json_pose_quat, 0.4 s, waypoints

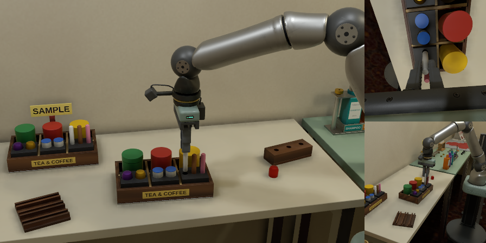R 473 -336 958, 0 0 -100, -8 -100 0, 12. Camera 745 754 1573, -21 -87 -44, -97 23 2
{"arm": {"position": [0.473, -0.336, 0.958], "rotation": [0.001, -0.999, 0.039, 0.000], "gripper": 0.012}}

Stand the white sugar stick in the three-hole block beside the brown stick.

{"arm": {"position": [0.473, -0.336, 0.949], "rotation": [0.002, -0.999, 0.039, 0.001], "gripper": 0.010}}
